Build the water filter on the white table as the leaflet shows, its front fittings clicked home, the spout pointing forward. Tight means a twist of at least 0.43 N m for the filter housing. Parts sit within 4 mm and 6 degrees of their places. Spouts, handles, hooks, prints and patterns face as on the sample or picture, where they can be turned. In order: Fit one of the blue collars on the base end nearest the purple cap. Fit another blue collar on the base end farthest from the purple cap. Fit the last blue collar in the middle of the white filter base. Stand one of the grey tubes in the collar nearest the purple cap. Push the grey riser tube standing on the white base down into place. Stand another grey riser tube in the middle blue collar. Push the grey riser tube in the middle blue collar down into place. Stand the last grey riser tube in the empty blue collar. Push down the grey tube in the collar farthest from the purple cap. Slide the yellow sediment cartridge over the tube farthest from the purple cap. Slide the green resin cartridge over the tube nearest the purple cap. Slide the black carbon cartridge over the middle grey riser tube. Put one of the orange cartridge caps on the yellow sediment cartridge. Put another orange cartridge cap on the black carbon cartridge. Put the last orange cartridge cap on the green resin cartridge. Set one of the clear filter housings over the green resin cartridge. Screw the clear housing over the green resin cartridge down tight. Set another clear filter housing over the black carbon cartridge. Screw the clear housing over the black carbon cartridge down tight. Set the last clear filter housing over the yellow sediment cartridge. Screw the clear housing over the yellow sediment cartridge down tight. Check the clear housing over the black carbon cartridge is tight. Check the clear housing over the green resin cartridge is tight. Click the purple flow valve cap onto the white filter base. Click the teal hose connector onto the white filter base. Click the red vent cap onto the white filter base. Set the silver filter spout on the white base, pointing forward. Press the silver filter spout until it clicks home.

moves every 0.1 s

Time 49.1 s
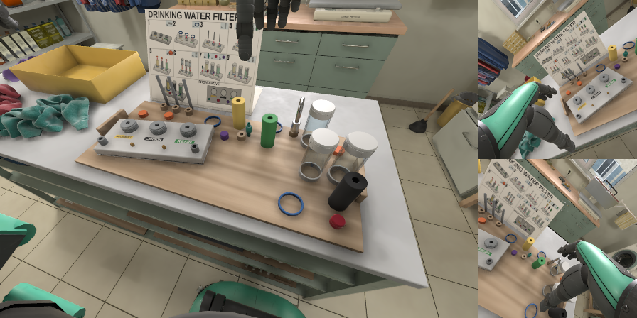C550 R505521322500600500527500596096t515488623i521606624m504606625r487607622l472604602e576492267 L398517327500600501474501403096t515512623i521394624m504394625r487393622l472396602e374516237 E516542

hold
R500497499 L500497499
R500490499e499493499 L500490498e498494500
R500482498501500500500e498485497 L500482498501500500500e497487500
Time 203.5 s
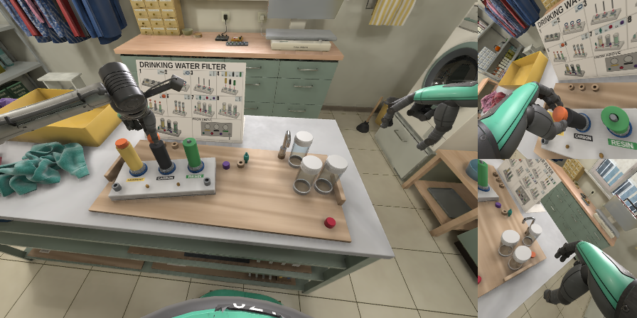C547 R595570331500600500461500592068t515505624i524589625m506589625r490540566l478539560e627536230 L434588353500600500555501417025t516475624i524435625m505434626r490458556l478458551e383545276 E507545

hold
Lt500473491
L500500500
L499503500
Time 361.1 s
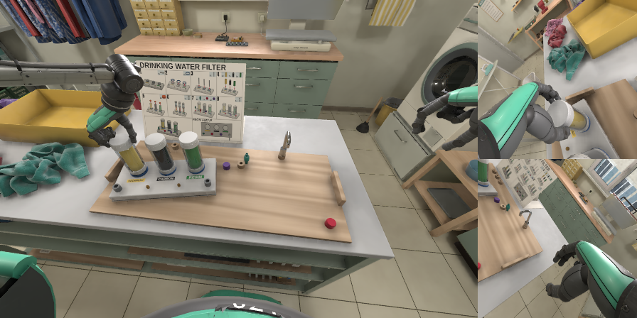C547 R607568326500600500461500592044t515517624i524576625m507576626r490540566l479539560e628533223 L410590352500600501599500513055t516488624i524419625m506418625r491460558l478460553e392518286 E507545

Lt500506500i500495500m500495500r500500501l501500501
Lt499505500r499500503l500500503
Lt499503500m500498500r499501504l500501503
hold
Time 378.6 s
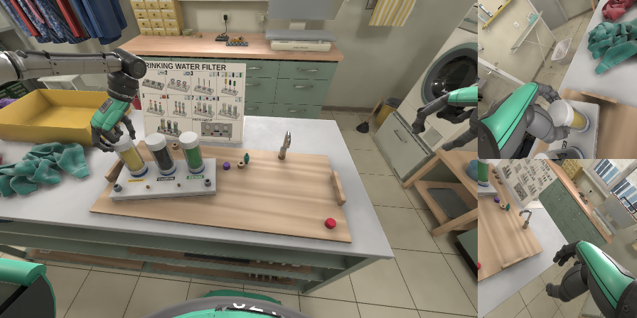C547 R607568326500600500461500592044t515517624i524576625m507576626r490540566l479539560e628533223 L410590352499600501572500569051t516486624i524421625m506421625r491460559l479460553e400521294 E507545

L500500500500536500500
L500500500500544500500
L500500500500543500500t500483497i499509499m500509498r500499499e481496481
L500500500500527500500t500494500i500503500m500503500r499500500
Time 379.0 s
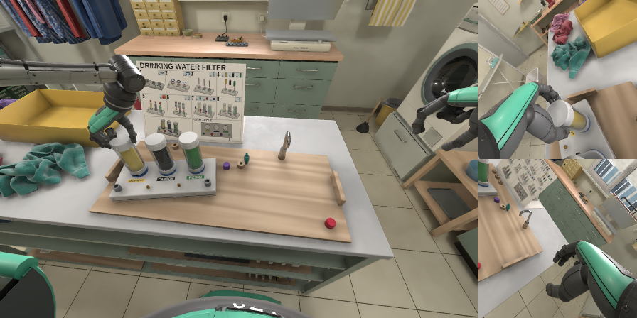C547 R607568326500600500461500592044t515517624i524576625m507576626r490540566l479539560e628533223 L410591352500600501599500516051t516487624i523420625m506421625r491459557l479459552e393519287 E507545

Lt500501500i500499500m500499500r500501500
L501500500500501500500t500501500i500499500m500498500r500501501
Lt500501500i500498500m500498500
Lt500502500i500498500m500498500
Lt500505500i500495500m500495500r500500501l500501501
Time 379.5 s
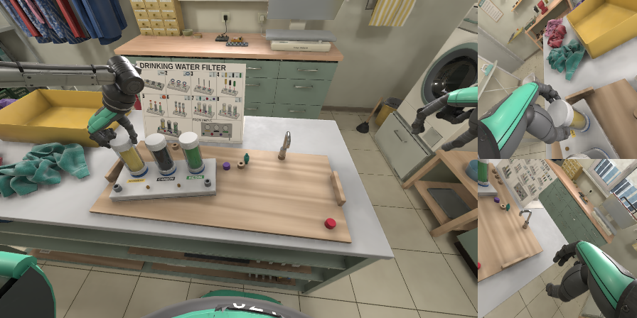C547 R607568326500600500461500592044t515517624i524576625m507576626r490540566l479539560e627533223 L410591352500600501599500512056t516489625i524418625m506418625r491460558l479459552e392518286 E507545

Lt499504500r500500503l500501504
Li500497500r500501504l500501503
hold
L500500500500497500500r500500502l500500502
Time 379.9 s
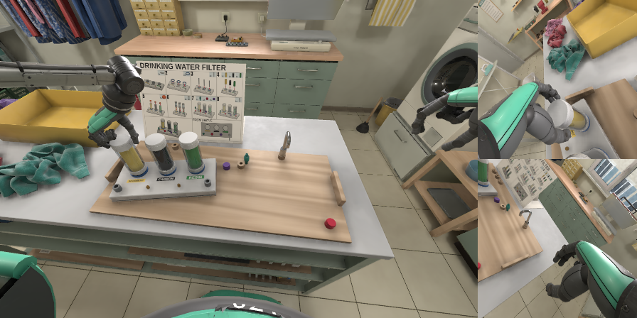C547 R607568326500600500461500592044t515517624i524576625m507576626r490540566l479539560e628533223 L410591352500600501599500512064t515492625i524414625m506413625r491461562l478460555e392518286 E507545

L499500500500481500500r500500502
L499500500500463500500
L500499501500455500500r500500502l500500502e520504519
L500499501500457500500
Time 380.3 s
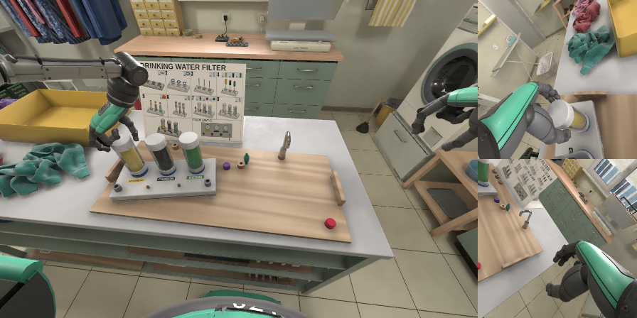C547 R607568326500600500461500592044t515517624i524576625m507576626r490540566l479539560e628533223 L410591352500600501583500555064t515493625i524414625m506413625r491461564l478460557e398520292 E507545

L500499500500474500500l500500502
L500500499500491500500r499499502
hold
Lt500498500i500503500m501503500
